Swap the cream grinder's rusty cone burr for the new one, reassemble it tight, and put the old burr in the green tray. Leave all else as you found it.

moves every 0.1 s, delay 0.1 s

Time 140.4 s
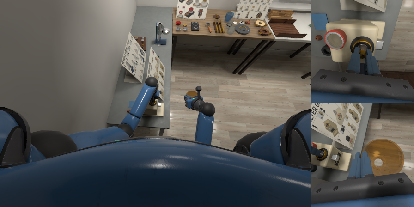C566 R550674338481571568596500526004e548650221 L492699344500600500598500479016e458647272

L500500499500500500500
L500500499500500500511
hold
hold
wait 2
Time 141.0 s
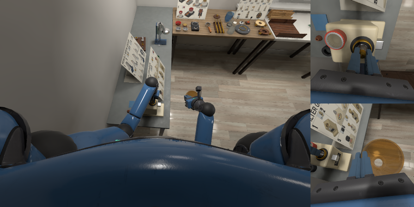C566 R550674338481571568596500526004e548650221 L492700343500600500598500479021e458647272

hold
L500500501500496500500
L499500501500478500500
L499499500500459500500
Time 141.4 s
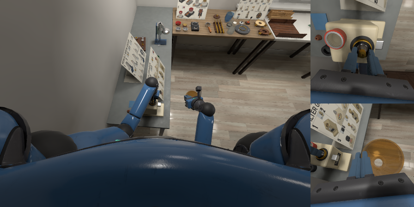C566 R550674338481571568596500526004e548650221 L492700344500600500598500482027e458647272

L500499500500451500500
L500500500500449500500
L500500500500449500500
L500500499500449500500
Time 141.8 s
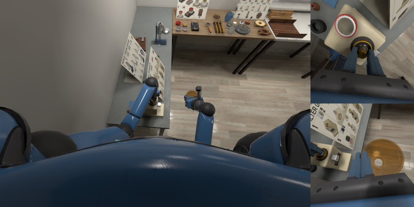C566 R550674338481571568596500526004e548650221 L492700344500600500587500549027e458647272

L500500500500449500500
L500500500500449500500
L500499500500449500500
L500499500500449500500
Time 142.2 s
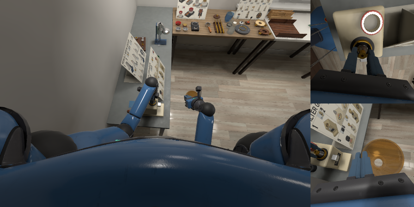C566 R550674338481571568596500526004e548650221 L492700344500600500518500598027e458647272

L500500500500449500500
L500500499500449500500
L500500499500449500500
L500500500500449500500
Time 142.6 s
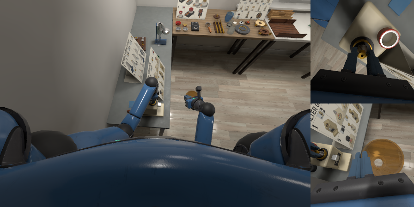C566 R550674338481571568596500526004e548650221 L492700344500600500451500587027e458647272

L500500500500449500500
L500499500500449499500
L500499500500449499500
L500500500500449500500
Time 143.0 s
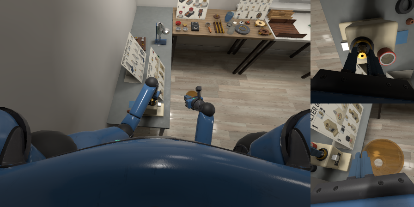C566 R550674338481571568596500526004e548650221 L492700344500600500404500527027e458647272

L500500500500449500500
L500500500500449500500
L500500500500449500500
L500499500500449500500
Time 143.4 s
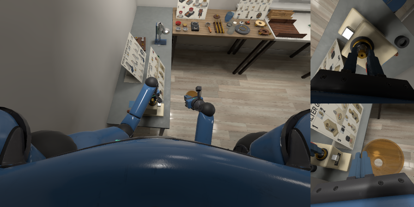C566 R550674338481571568596500526004e548650221 L492700344500600500413500451027e458647272

L500499500500449500500
L500500500500449500500
L500500499500449500500
L500500499500449499500
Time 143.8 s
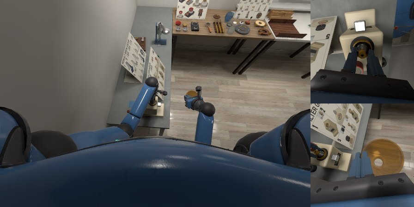C566 R550674338481571568596500526004e548650221 L492700344500600500472500404027e458647272

L500500500500449500500
L500499500500452500500
L500499500501471500500
L499500500500490500500
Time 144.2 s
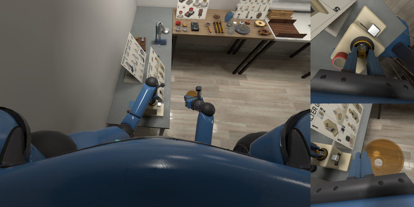C566 R550674338481571568596500526004e548650221 L493699344500600500547500412027e458647272

hold
L500500500500500500482
hold
hold
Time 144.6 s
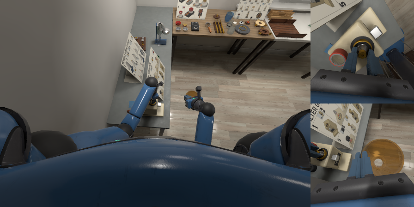C566 R550674338481571568596500526004e548650221 L492700344500600500555500416027e458647272

hold
hold
hold
L500499500500504500500
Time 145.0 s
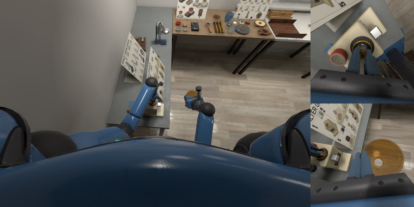C566 R550674338481571568596500526004e548650221 L492700344500600500555500416016e458647272

L500499500500522500500
L500499500500541500500
L500499500500549500500
L500499500500551500500
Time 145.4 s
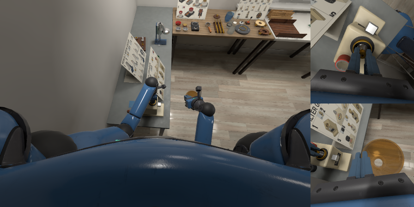C566 R550674338481571568596500526004e548650221 L492700344500600500515500401016e458647272

L500499499500551500500
L500499499500551500500
L500499499500551500500
L500499499500551500500
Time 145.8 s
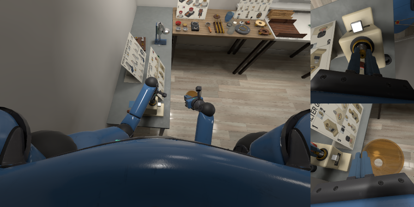C566 R550674338481571568596500526004e548650221 L492700343500600500441500419016e458647272

L500499499500551500500
L500499499500551500500
L500499499500552500500
L500499499500551500500
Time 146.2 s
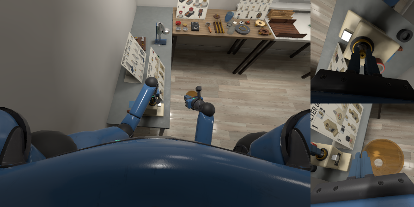C566 R550674338481571568596500526004e548650221 L492700344500600500401500485016e458647272

L500499499500551500500
L500499499500551500500
L500499499500551500500
L499499499500551500500
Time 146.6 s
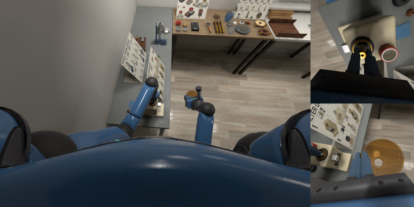C566 R550674338481571568596500526004e548650221 L492700344500600500426500567016e458647272

L499499499500551500500
L499499499500551500500
L499499499500551500500
L499499499500551500500
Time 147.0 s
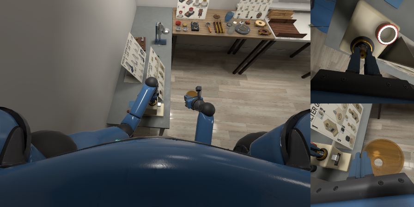C566 R550674338481571568596500526004e548650221 L492700344500600500485500599016e457647272

L499499499500551500500
L499499499500552500500
L499499500500551500500
L499499500500551500500
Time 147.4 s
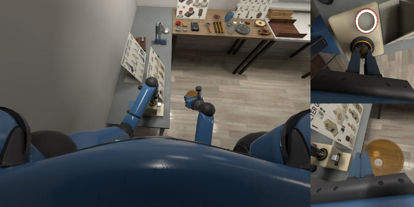C566 R550674338481571568596500526004e548650221 L492700344500600500567500574016e458647272

L499499500501551500500
L499499500501551500500
L499499500500551500500
L500499500500548500500
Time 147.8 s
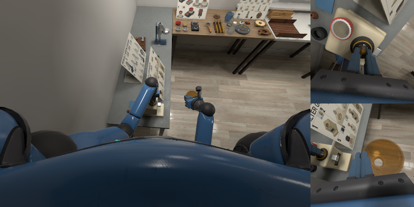C566 R550674338481571568596500526004e548650221 L492700344500600500600500505016e458647272

L500499500500529500500
L500499500500510500500
hold
hold
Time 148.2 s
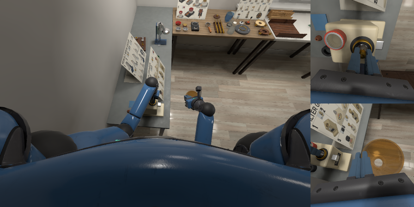C566 R550674338481571568596500526004e548650221 L492700344500600500598500479016e458647272

hold
hold
hold
hold
L500498500
hold
hold
L500498500500500500511
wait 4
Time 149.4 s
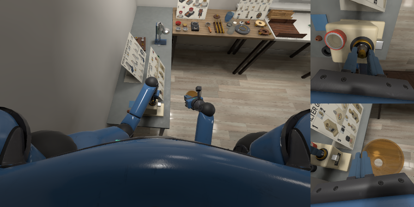C566 R550674338481571568596500526004e548650221 L493699344500600500598500479027e458647272

hold
L500501499500488500500
L500500499500467500500
L500500499500454500500
L500500500500450500500
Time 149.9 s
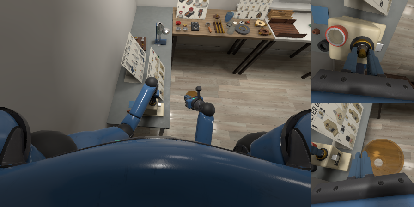C566 R550674338481571568596500526004e548650221 L493699344500600500599500512027e458647272

L500500500500449500500
L500499500500449500500
L499499500500449500500
L499500500500449500500
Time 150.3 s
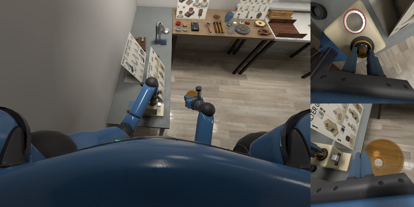C566 R550674338481571568596500526004e548650221 L492699344500600500562500578027e458647272

L500500500500449500500
L500500500500449500500
L500500500500449500500
L500500499500449500500
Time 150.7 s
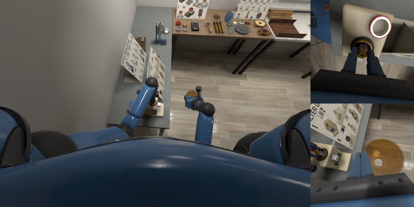C566 R550674338481571568596500526004e548650221 L492700344500600500489500599027e458647272

L500499500500449500500
L500499500500449500500
L500500500500449500500
L500500499500449499500
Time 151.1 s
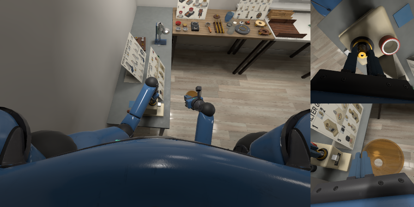C566 R550674338481571568596500526004e548650221 L492700344500600500422500562027e458647272

L500499500500449499500
L500500500500449500500
L500500500500448500500
L500500500500449500500
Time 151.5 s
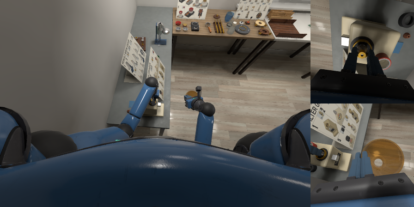C566 R550674338481571568596500526004e548650221 L492700344500600500401500488027e458647272

L500499500500449500500
L500499500500449499500
L500500500500449499500
L500500499500449500500
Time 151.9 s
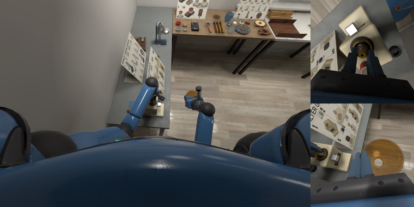C566 R550674338481571568596500526004e548650221 L492699344500600500438500422027e457647272

L500500500500449500500
L500500500500449500500
L500499500500449500500
L500499500500449500500
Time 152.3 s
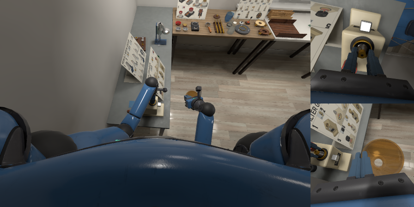C566 R550674338481571568596500526004e548650221 L492700344500600500502500400027e458647272

L500500500500461500500
L500500499500481500500
hold
hold
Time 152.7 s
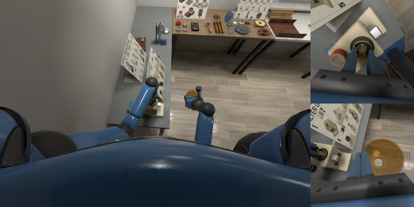C566 R550674338481571568596500526004e548650221 L492700344500600500554500416027e458647272

L500500500500501500482
hold
hold
hold
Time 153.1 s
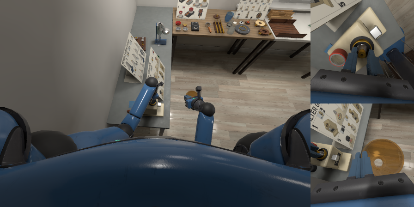C566 R550674338481571568596500526004e548650221 L492700344500600500554500416017e458647272

hold
hold
L500499500500511500500
L500500500500532500500
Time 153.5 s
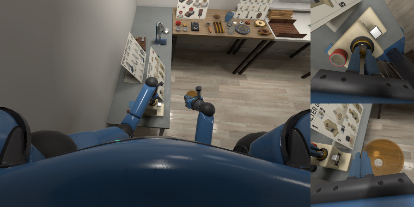C566 R550674338481571568596500526004e548650221 L492700344500600500548500412016e458647272

L500500499500547500500
L500500499500551500500
L500500499500551500500
L500500499500551500500
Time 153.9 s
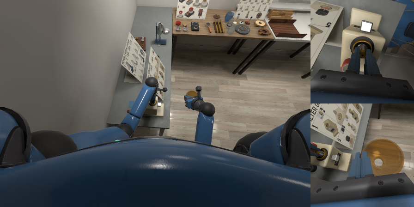C566 R550674338481571568596500526004e548650221 L492700344500600500476500403016e458647272

L500500499500551500500
L500500499500551500500
L500499499500551500500
L500500499500551500500
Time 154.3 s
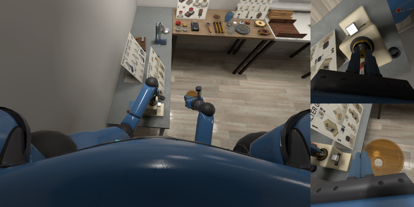C566 R550674338481571568596500526004e548650221 L492700344500600500420500440016e458647272

L500500499500551500500
L500500499500551500500
L500500499500552500500
L500500499500552500500
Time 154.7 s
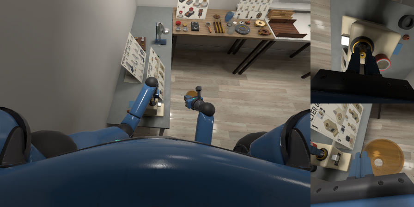C566 R550674338481571568596500526004e548650221 L492700344500600500403500524016e458647272

L500500499500551500500
L500500499500551500500
L500500499500551500500
L500500499500551500500
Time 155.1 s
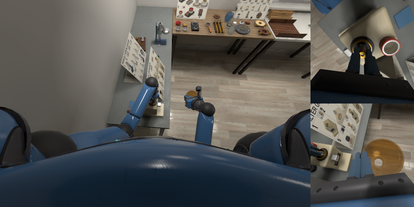C566 R550674338481571568596500526004e548650221 L492700344500600500440500580016e458647272

L500500499500551500500
L500500499500551500500
L500500499500551500500
L500500499500551500500
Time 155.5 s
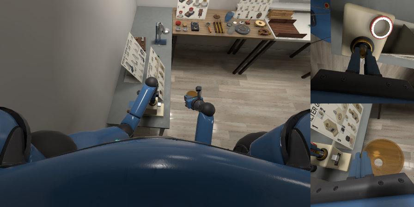C566 R550674338481571568596500526004e548650221 L493700344500600500514500599016e458647272

L500500499500551500500
L500500499500551500500
L500500499500551500500
L500500500501551500500
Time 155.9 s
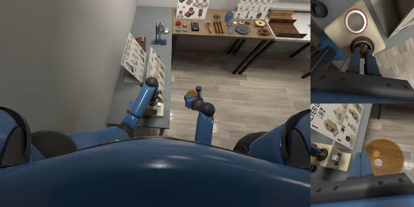C566 R550674338481571568596500526004e548650221 L492700344500600500580500560016e458647272

L500500500501551500500
L500500500500551500500
L500500500500540500500
L500500500500519500500
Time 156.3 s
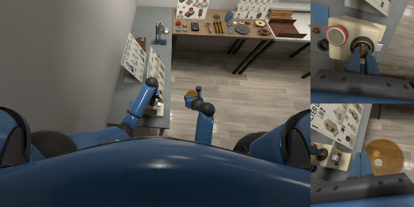C566 R550674338481571568596500526004e548650221 L492700344500600500599500488016e458647272

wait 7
L500500500500500500511
hold
hold
hold
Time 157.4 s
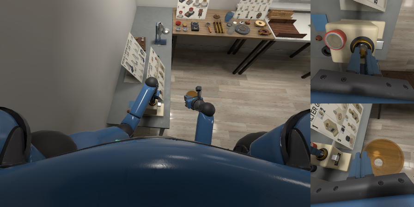C566 R550674338481571568596500526004e548650221 L492700344500600500598500479016e458647272

hold
hold
L500500499500488500500
L500500499500467500500
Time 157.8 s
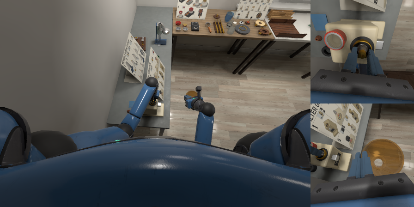C566 R550674338481571568596500526004e548650221 L492700344500600500598500482027e458647272

L500500500500454500500
L500500500500450500500
L500500500500449500500
L500499500500449500500
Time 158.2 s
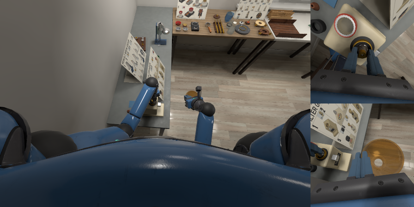C566 R550674338481571568596500526004e548650221 L492700344500600500582500557027e458647272

L500499500500449500500
L500500500500449500500
L499500500500449500500
L499500500500449500500
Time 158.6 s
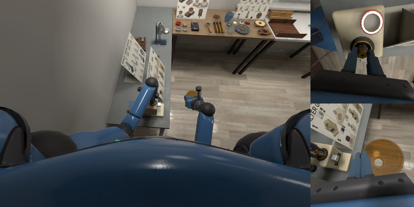C566 R550674338481571568596500526004e548650221 L492700344500600500528500596027e458647272

L500500500500449500500
L500500499500449500500
L500499500500449500500
L500499500500449500500
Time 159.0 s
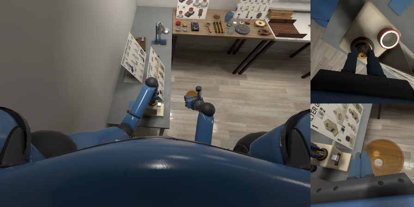C566 R550674338481571568596500526004e548650221 L492700344500600500451500587027e458647272

L500500500500449500500
L500500499500449500500
L500500500500449500500
L500500500500449499500
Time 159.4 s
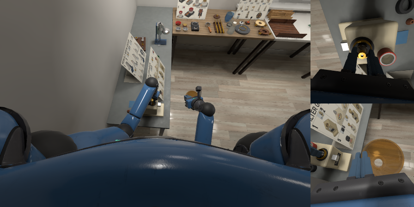C566 R550674338481571568596500526004e548650221 L492700344500600500404500527027e458647272

L500499500500449499500
L500499500500449500500
L500500500500449500500
L500500499500449500500
